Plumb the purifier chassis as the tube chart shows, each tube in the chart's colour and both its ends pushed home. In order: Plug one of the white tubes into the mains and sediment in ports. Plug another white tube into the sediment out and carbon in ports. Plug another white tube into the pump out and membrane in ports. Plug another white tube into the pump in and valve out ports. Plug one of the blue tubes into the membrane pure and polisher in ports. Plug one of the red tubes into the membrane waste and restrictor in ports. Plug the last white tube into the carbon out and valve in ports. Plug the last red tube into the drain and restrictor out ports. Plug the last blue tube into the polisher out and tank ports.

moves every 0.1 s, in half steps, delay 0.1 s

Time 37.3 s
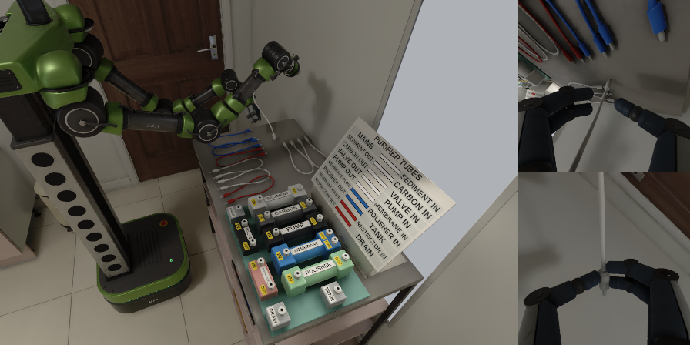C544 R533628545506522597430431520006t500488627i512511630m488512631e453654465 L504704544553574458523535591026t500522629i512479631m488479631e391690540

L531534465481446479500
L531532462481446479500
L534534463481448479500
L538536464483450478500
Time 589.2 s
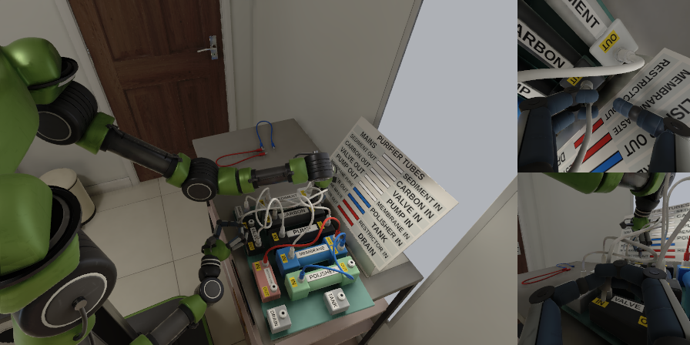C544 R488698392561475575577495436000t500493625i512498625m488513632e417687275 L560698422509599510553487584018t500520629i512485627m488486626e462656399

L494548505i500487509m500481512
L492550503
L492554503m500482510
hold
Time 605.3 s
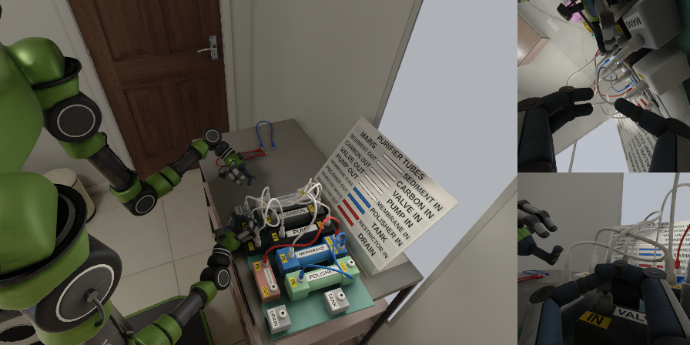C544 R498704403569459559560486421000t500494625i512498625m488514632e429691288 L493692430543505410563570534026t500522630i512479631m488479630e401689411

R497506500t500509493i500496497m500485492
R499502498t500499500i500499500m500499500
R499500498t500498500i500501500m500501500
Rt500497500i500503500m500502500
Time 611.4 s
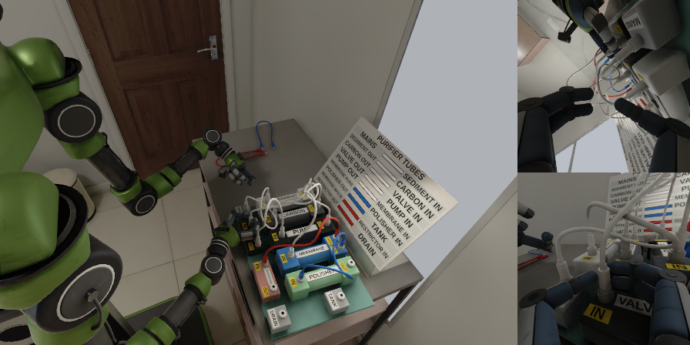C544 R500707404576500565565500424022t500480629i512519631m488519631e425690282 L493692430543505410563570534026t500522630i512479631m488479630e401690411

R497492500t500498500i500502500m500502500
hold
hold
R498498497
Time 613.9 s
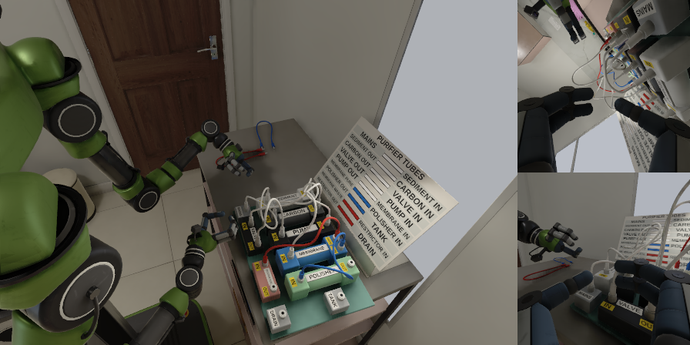C544 R479687393559477577575480436027t500478629i512521631m488521631e415684266 L492683436544506410562570535026t500522630i512479631m488479630e403688415

R492424523507470412500 L534462529531486519500
R491418522508474410500 L544474522537484523500
R490414520508480410500 L552482516538482524500
R490410520509482408500 L554488512538482524500
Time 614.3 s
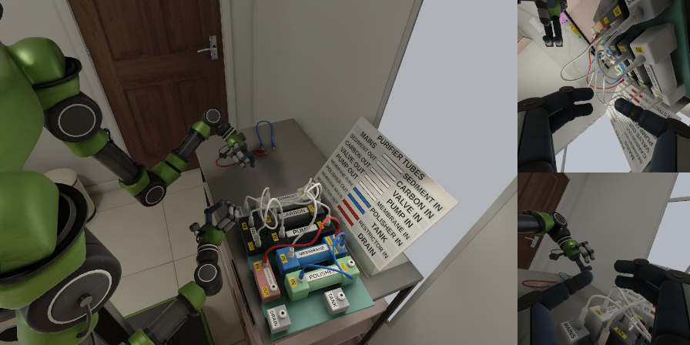C544 R478674397530452583566448446027t500478629i512521631m488521631e416687276 L498679440548527417551569552026t500522630i512479631m488479630e409686419

R496408525511486410500 L557492510539482523500
R503404530511488410500 L559494509539482523500
R512398536506498411500 L560498508539480523500
R519394539503506413500 L562498506539480523500
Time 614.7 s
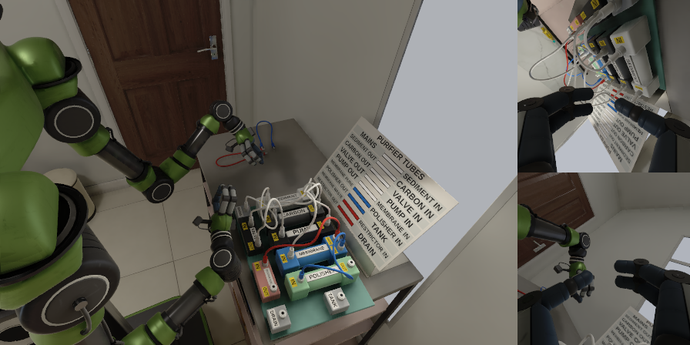C544 R477661401501441581542427446027t500478629i512521631m488521631e422690284 L506678442551547428538563568026t500522630i512479631m488479630e414684421

R530388540497510415500 L562500504539480523500
R539382539490508416500 L561500502538480521500
R552384534478504419500 L563500501540478520500
R565392527466502423500 L563502501540478520500
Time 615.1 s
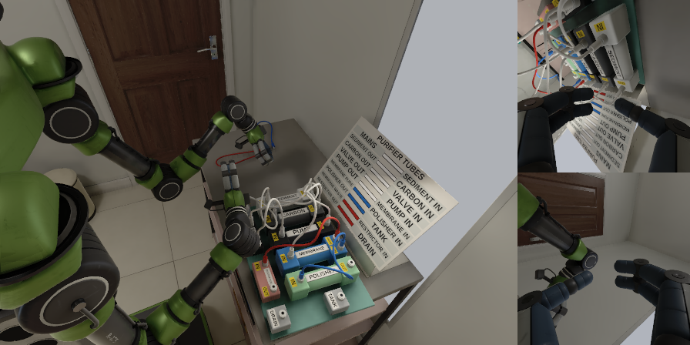C544 R482641408474451583498414449027t500478629i512521631m488521631e438691300 L517679444550569447521549584026t500522630i512479631m488479630e425681420

R572404516458512427500 L563502501540478520500
R576412508455524429500 L562502499540478520500
R573420498459538431500 L558502497540478520500
R570426490463550433500 L555502497539478519500
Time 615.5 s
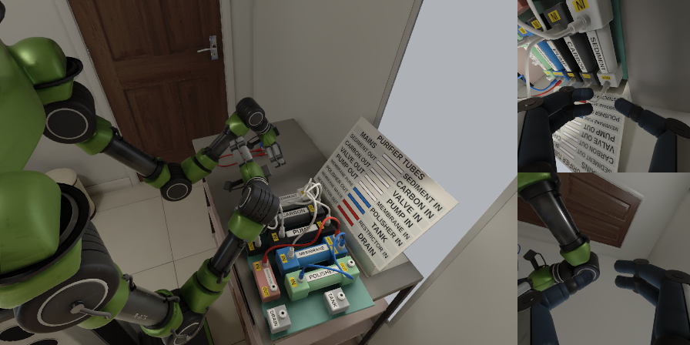C544 R493628411469483594459413471027t500478629i512521631m488521631e458686316 L527681445547583469506532595026t500522630i512479631m488479630e434677417

R571434482465556436500 L552502496536480518500
R575440474466560441500 L549502496535482517500
R579446466467564445500 L545500497531484515500
R582452459466564448500 L538502497530486513500
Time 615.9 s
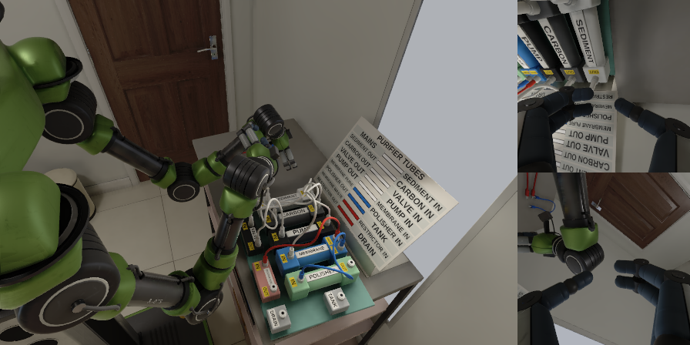C544 R506619408498508600428430504027t500478629i512521631m488521631e466680327 L535681445540591490494514599026t500522630i512479631m488479630e442673412

R579456456467560452500 L533502498526488511500
R575460454466556458500 L528502497523488511500
R566466458469548465500 L522500496519490509500
R555474464474540472500 L518498497516492505500
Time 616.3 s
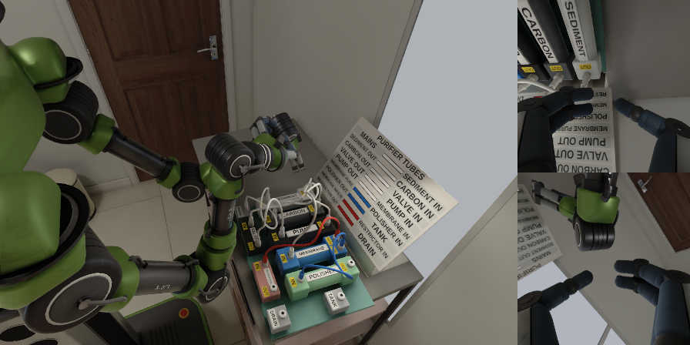C544 R519613401531521593420452537027t500478629i512521631m488521631e469675336 L540682445535594504487500599026t500522630i512479631m488479630e448669409

R541482472480532480500 L513498498514494505500
R529486479485522486500 L510500497510496503500
R515490486491514492500
R507494492
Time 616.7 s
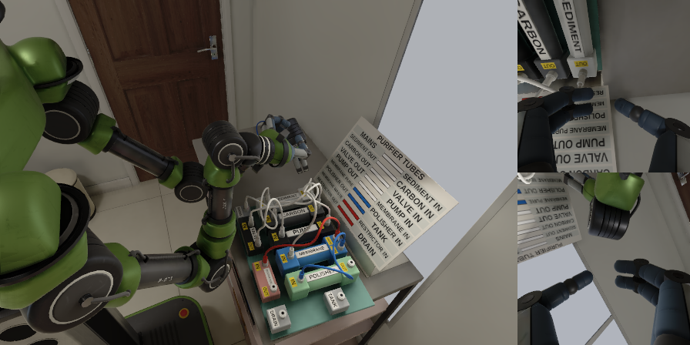C544 R525611398546526585423464552027t500478629i512521631m488521631e470672340 L542682445533594511485494599026t500522630i512479631m488479630e450668408

R500498497498504497500
R499498498
hold
hold
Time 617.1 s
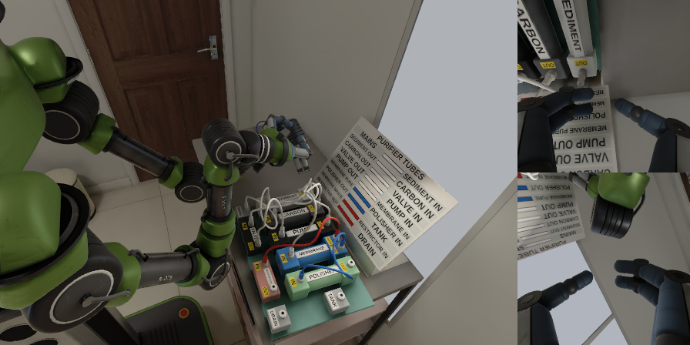C544 R526611397547526584423465554027t500478629i512521631m488521631e470672341 L542682445533594511484494599026t500522630i512479631m488479630e450668407

B501500501
B505504510
B512510526
L499500506 B520516544
B526521557
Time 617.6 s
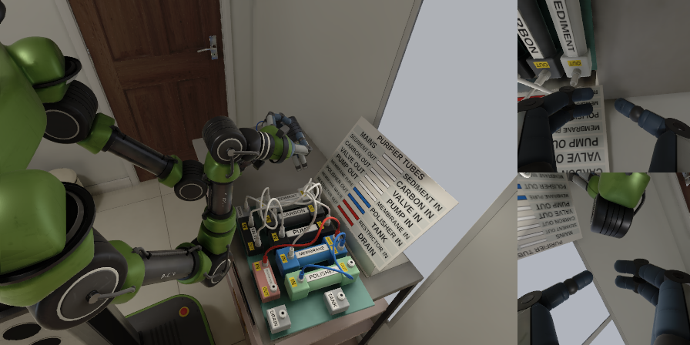C544 R524610406543526586421465550027t500478629i512521631m488521631e472672351 L539681454532594513480493598026t500522630i512479631m488479630e448667416

B529524564
L498500504500500500500 B529525564
B526522558
B520517545
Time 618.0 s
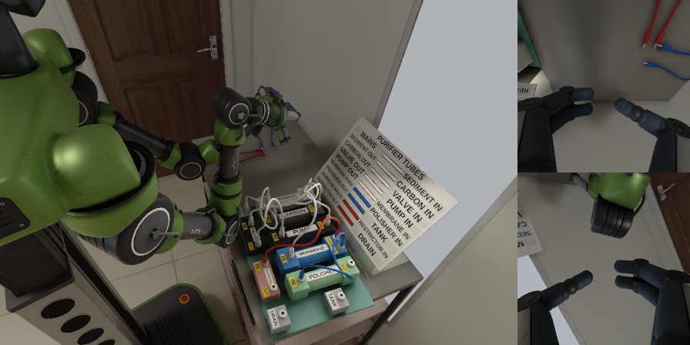C544 R517611446527527593413465535027t500478629i512521631m488521631e474672380 L522683496529594518462494592026t500522630i512479631m488479630e439668439

B512510529
hold
hold
hold
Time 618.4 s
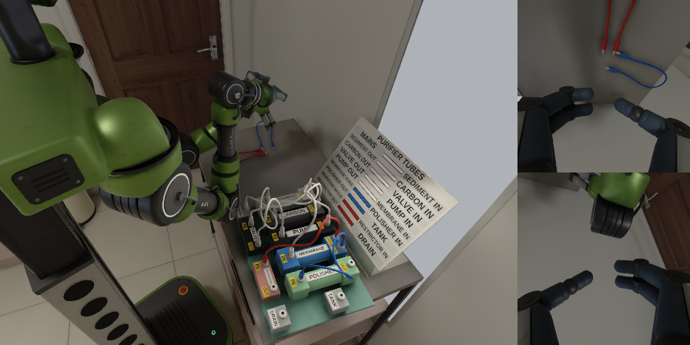C544 R510611460520527594411466529027t500478629i512521631m488521631e474672388 L512682510528594520455494589026t500522630i512479631m488479630e435668445

hold
hold
hold
hold
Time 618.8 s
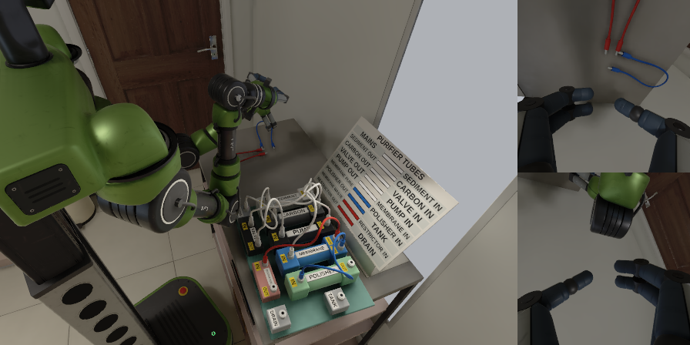C544 R511611458520526594411465529027t500478629i512521631m488521631e474672387 L513682508528594521456493589026t500522630i512479631m488479630e435667445

hold
hold
hold
hold
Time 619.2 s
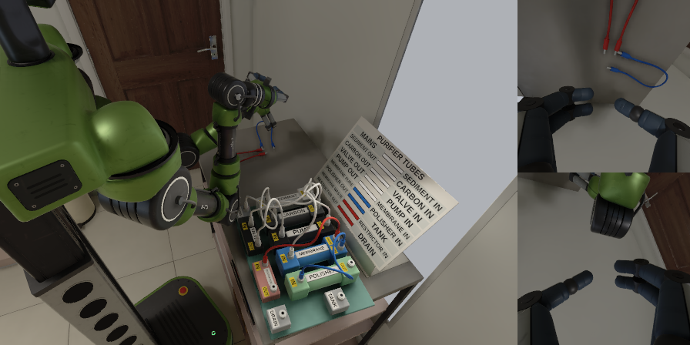C544 R511611458520526594411465529027t500478629i512521631m488521631e474672387 L512682508528594521456493589026t500522630i512479631m488479630e435668445

hold
hold
L500512500498500505500
L502528499495500510500
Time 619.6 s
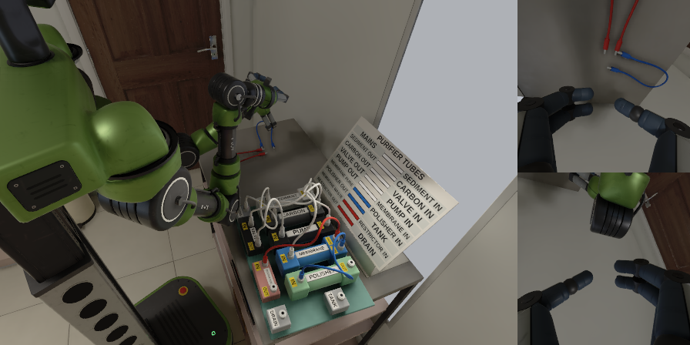C544 R511611458520526594411465529027t500478629i512521631m488521631e474672387 L513682508528594521456493589026t500522630i512479631m488479630e435667445

L504554501488498519500
L507576502483498525500
L507592502480498528500
L507596502480500528500
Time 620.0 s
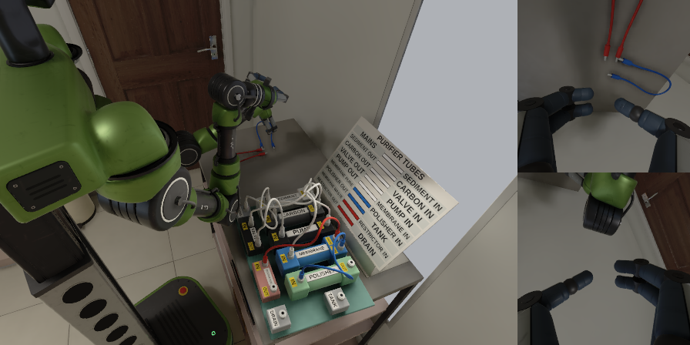C544 R511611458520526594411465529027t500478629i512521631m488521631e474672387 L513691509518597515456495589026t500522630i512479631m488479630e439664447

L504588499481500526500
L501576497484500522500
L499558496487500517500
L497540497491500511500
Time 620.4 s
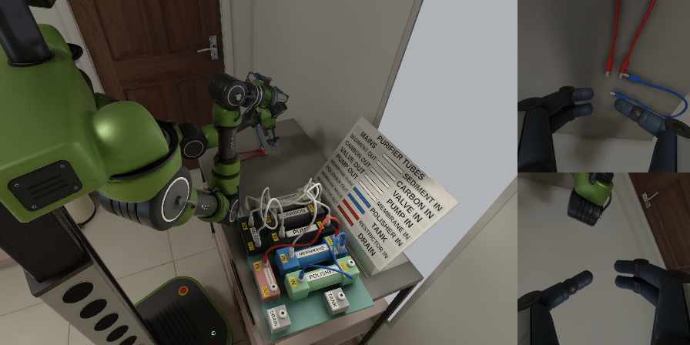C544 R511611458520526594411465529027t500478629i512521631m488521631e474672387 L514705509504600505456497590026t500522630i512479631m488479630e444657450

L497522497
L497512499497500503500
L497504499499500503500
L499500498
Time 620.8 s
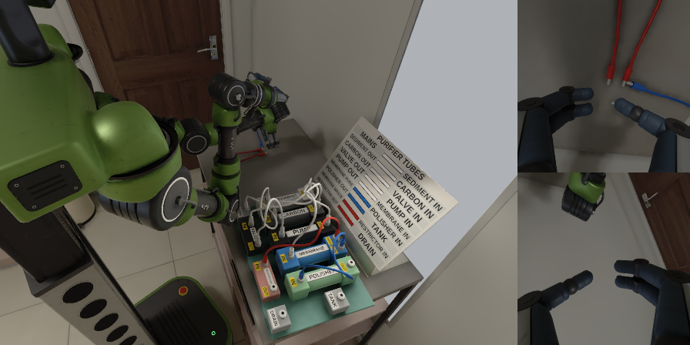C544 R511611458520526594411465529027t500478629i512521631m488521631e474672387 L514709509500600502456498590026t500522630i512479631m488479630e445655451

hold
hold
hold
L486514496500502500500
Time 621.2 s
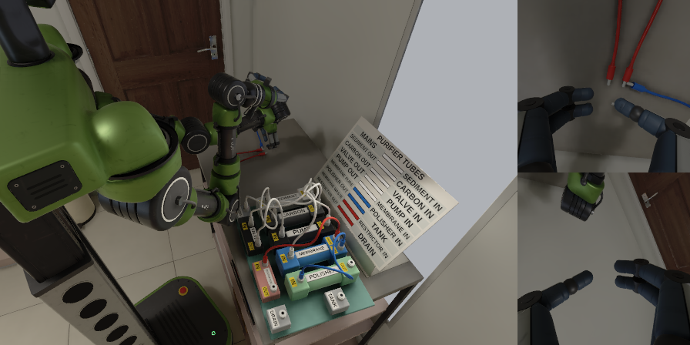C544 R511611458520526594411465529027t500478629i512521631m488521631e474672387 L514709508499600501456498590026t500522630i512479631m488479630e445655451

L475534496500506500500t500496498i500503499m500503499
L460558495500510500500t500498500i500502500m500502500
L456572494501512497500t500494497i500504498m500504498
L463572496501510497500t500501500i500500501m500500501
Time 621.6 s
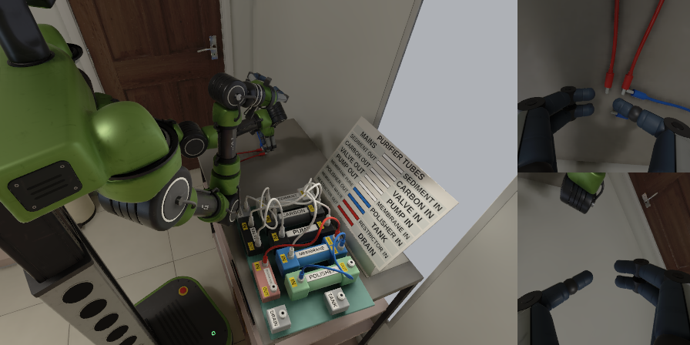C544 R511611458520526594411465529027t500478629i512521631m488521631e474672387 L509717508499600501460498592020t500519628i512482630m488482630e441661449

L473564497t500501501
L487550498i500499501m500499501
L493540498
L497524499
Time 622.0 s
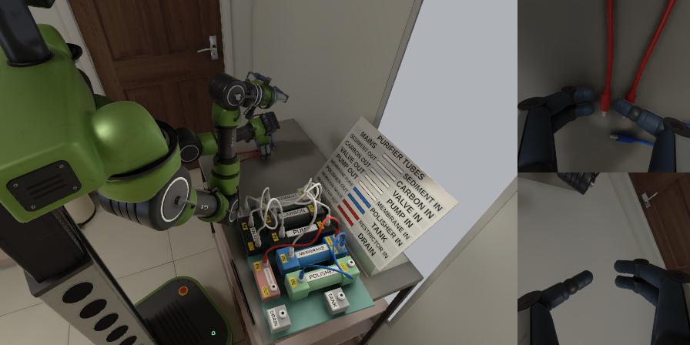C544 R511611458520526594411465529027t500478629i512521631m488521631e474672387 L506726508500600502462498593022t500520629i512481631m488481631e437664448

hold
hold
hold
Lt500501501
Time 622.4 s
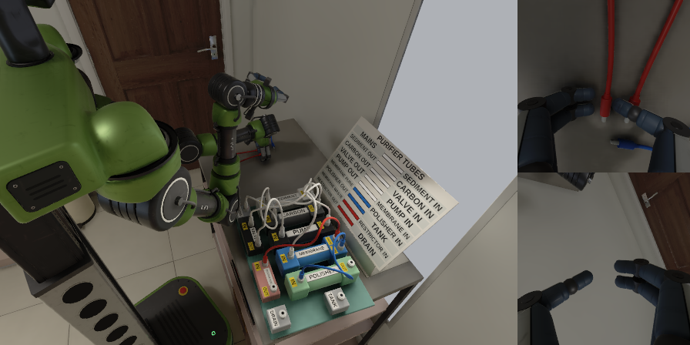C544 R511611458520526594411465529027t500478629i512521631m488521631e474672387 L506727508500600502462498593021t500519629i512481631m488481631e438664448

hold
Lt500497501i500504500m500504500
R498504501498500501500 Lt500496501i500505500m500505500
R497510503 Lt500496501i500505500m500505500
R496520506494498502500 Lt500496501i500505500m500505500
R494528508492498503500 Lt500496501i500505500m500505500
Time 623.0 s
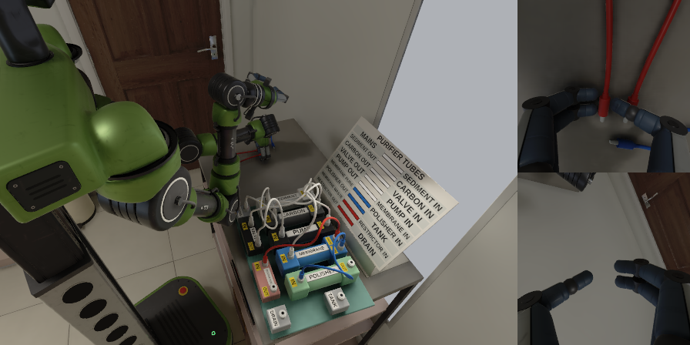C544 R511612458520527594411465529027t500478629i512521631m488521631e474672387 L506727508500600502462498593012t500515629i512486631m488486631e438664448

R493540511489496504500 L498504494t500501500i500505500m500500499
R492550513487496505500 Lt500497498i500502498m500503498
R489558518483496506500 L499502496t500489493i500507495m500508495
R488566521481496507500 L499496496t500483489i500511493m500513493
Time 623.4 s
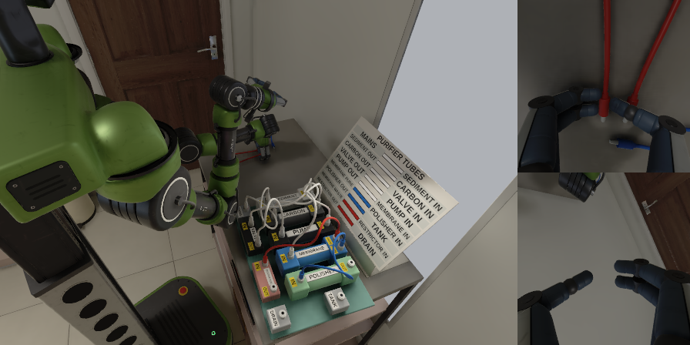C544 R510618460518533593411465529027t500478629i512521631m488521631e472674385 L506727508500600502462498593009t500514628i512489630m488488630e437664448

R486572522479496507500 L499478498t500482488i500513492m500514492
R486578522479494505500 L499454498t500485490i500512493m500513493
R486580522479494505500 L499418498502500499500t500487492i500512494
R484580522479494505500 L497386497501500497500
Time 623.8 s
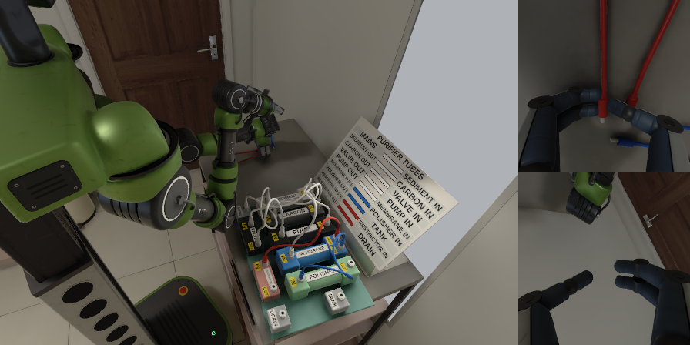C544 R508630464514544589411465531027t500478629i512521631m488521631e470676382 L506724508500600502462498593006t500511627i512489630m488488630e437665448

R484580520479494507500 L497360499496498489500
R484580520479494507500 L497344499488496479500t500486491i500512493
R484580520481494507500 L496336501484496465500t500484489i500514492m500515492
R484582520481494507500 L496334501479498457500
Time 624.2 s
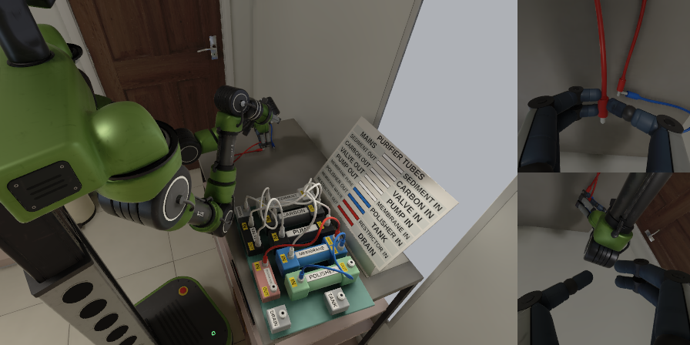C544 R506643468510554584412466532027t500478629i512521631m488521631e468678380 L507703508507600500461503592006t500511627i512489630m488488630e436665450

R483584519480494505500 L497336503478498450500
R483582519480494505500 L499338503477500447500
R481582517480494505500 L501338502478500444500
R483582517483494506500 L503338501480500441500
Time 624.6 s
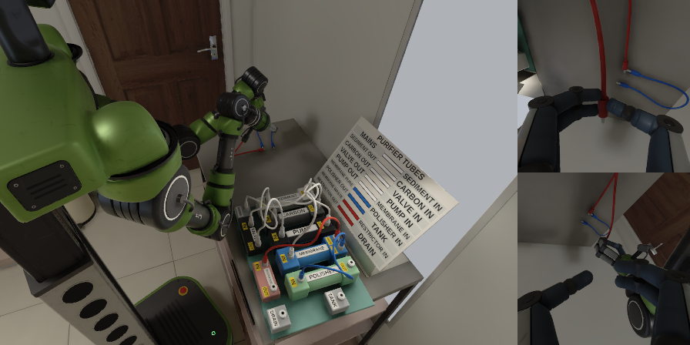C544 R503656471505562578412467533027t500478629i512521631m488521631e467679378 L507677508533594489464524590005t500511627i512489630m488488630e434663456

R482584515483496506500 L504340501479500440500
R481582513483496506500 L506342500479500440500
R481580513484494503500 L510342499479500440500
R482576510484494503500 L512344498479500440500
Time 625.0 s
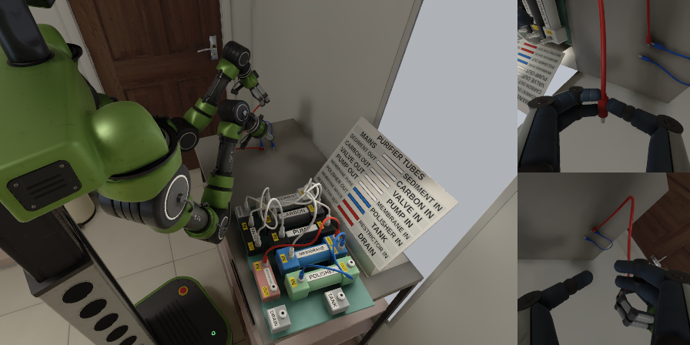C544 R500669473501570572412467534027t500478629i512521631m488521631e465681376 L509652509561576479474544586005t500511627i512489630m488488630e432660464

R484572510486494503500 L512346498477500440500
R486566507487496505500 L514348497476500438500
R486558507489496504500 L514360497474500437500
R487552506491498503500 L513382495473502440500
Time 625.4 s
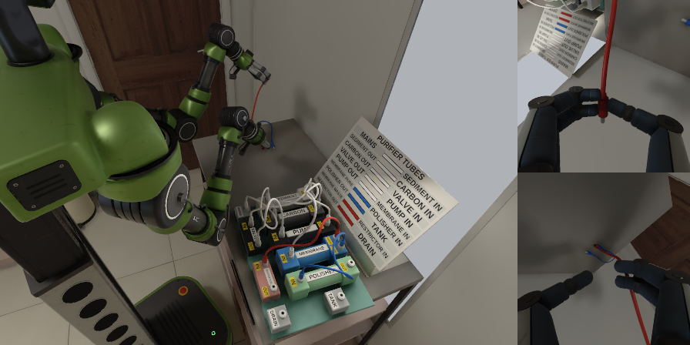C544 R498681475498575566411468533027t500478629i512521631m488521631e464681375 L512628509582550472491559580005t500511627i512489630m488488630e430656471

R489546506492498503500 L511436494477502451500
R491540503492498503500 L507488495484500465500
R492534503494496502500 L502530495
R492528501494498502500 L501548496
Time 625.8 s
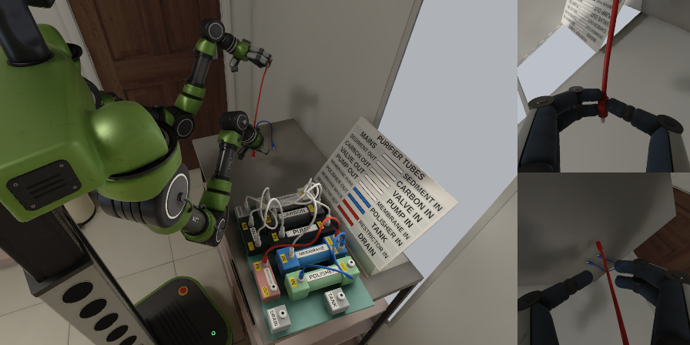C544 R496689477496578562411468534027t500478629i512521631m488521631e464681374 L514618508591524467508568573005t500511627i512489630m488488630e425659471

R494522500496498501500 L501548496
R496516499 L501542496
L499528498
hold
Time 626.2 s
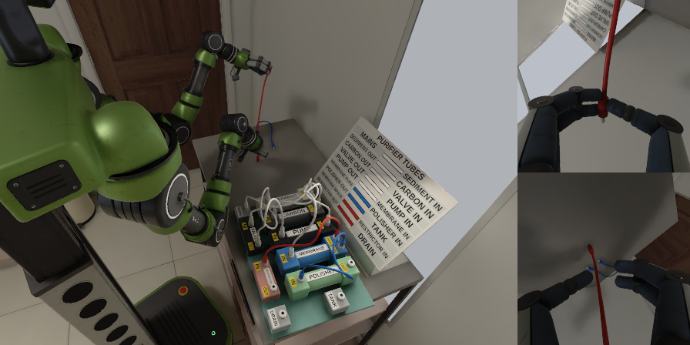C544 R495692477495579561411468534027t500478629i512521631m488521631e463682374 L514625508592522468509569572005t500511627i512489630m488488630e423663468

hold
hold
hold
hold
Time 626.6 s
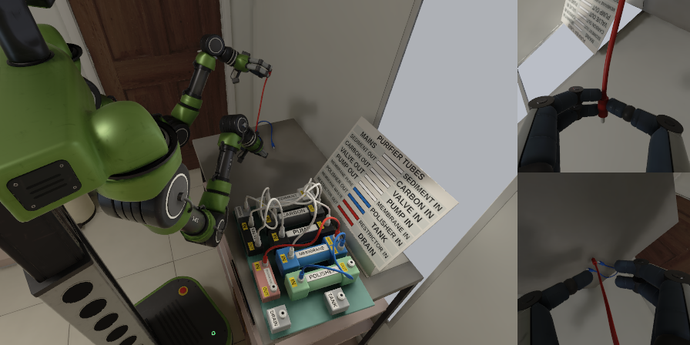C544 R495693477494579561411468534027t500478629i512521631m488521631e463682374 L514626508592522467509569572005t500511627i512489630m488488630e422664467

hold
L501498496
R501498496 L500496494
hold
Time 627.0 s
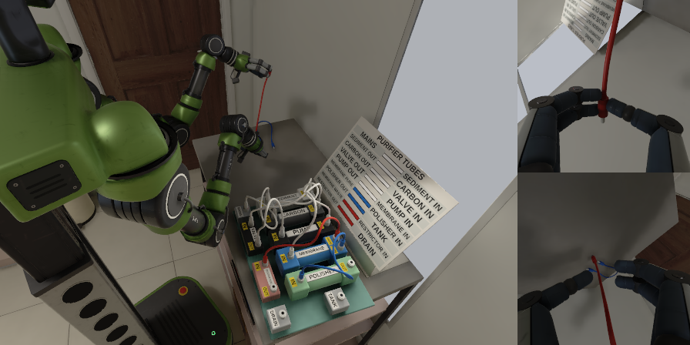C544 R495693477494579561411468534027t500478629i512521631m488521631e463682374 L514626508592522468509569572005t500511627i512489630m488488630e422664467

hold
L501498496
hold
hold
R502512506502500499500
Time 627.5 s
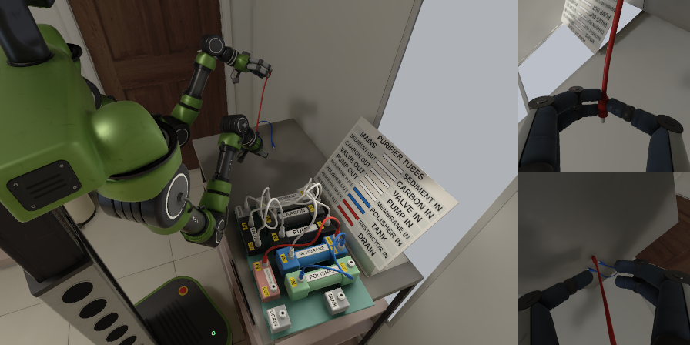C544 R495693477494579561411468534027t500478629i512521631m488521631e463682374 L514626508592522468509569572005t500511627i512489630m488488630e423664467

R505530515506500498500
R510552528513500495500
R513568538519500493500
R516578547526500489500
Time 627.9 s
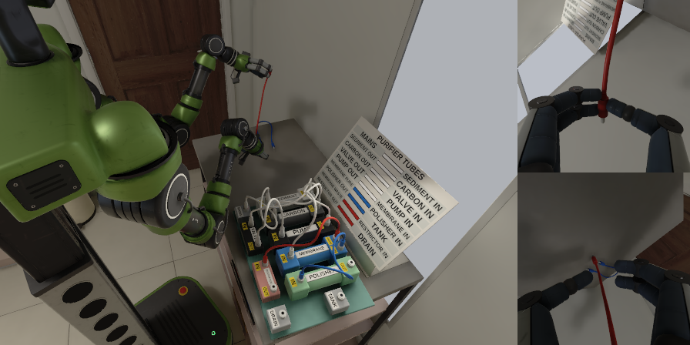C544 R497699481496576564411468532027t500478629i512521631m488521631e463682372 L514626508592522468509569572005t500511627i512489630m488488630e423664467

R518576557530498488500
R517568568532498489500
R520560576530500489500
R521552579526500491500
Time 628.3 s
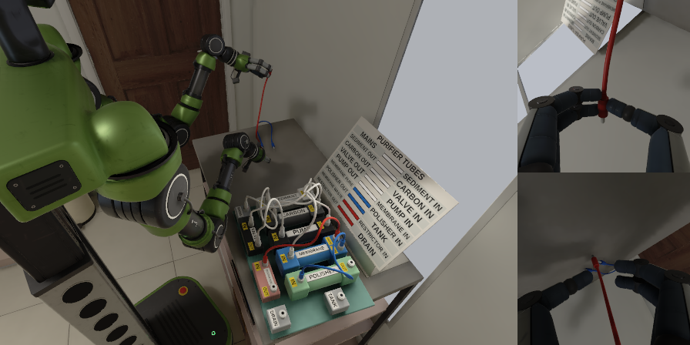C544 R500710491500566575409469527027t500478629i512521631m488521631e463683371 L514626508592522468509569572005t500511627i512489630m488488630e423664467

R524544581521500493500
R527536571
R526528557508500497500
R525520542
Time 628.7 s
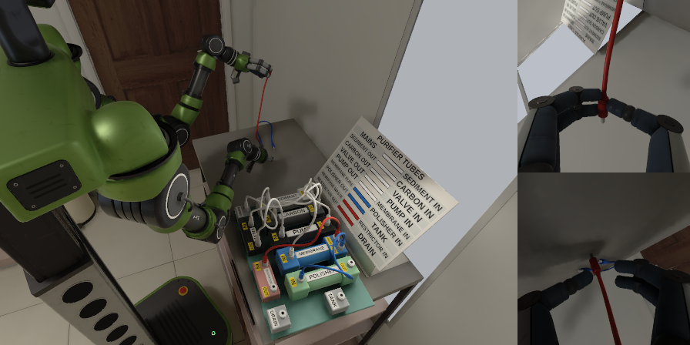C544 R504717503501559581408470524027t500478629i512521631m488521631e465679378 L514626508592522468509569572005t500511627i512489630m488488630e423664467

R521514529
R514506516
R507504508
hold
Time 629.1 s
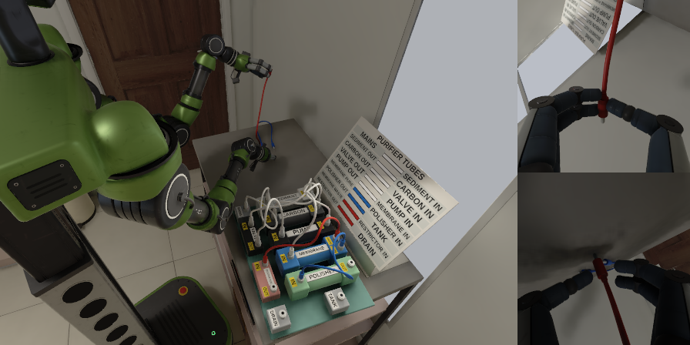C544 R506719507502559581408470524027t500478629i512521631m488521631e466677382 L514626508592522468509569572005t500511627i512489630m488488630e423664467

hold
R501498497
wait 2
R503498501
R503498503
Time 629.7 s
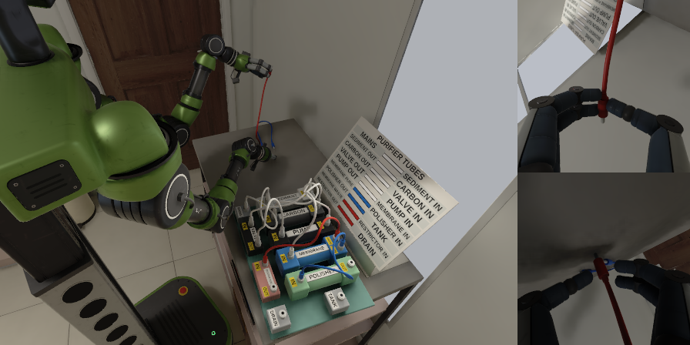C544 R507719508502559581408470524027t500478629i512521631m488521631e466676383 L514626508592522468509569572005t500511627i512489630m488488630e423664467

R503498503
hold
hold
hold
R499500498t500504500i500496500m500496500
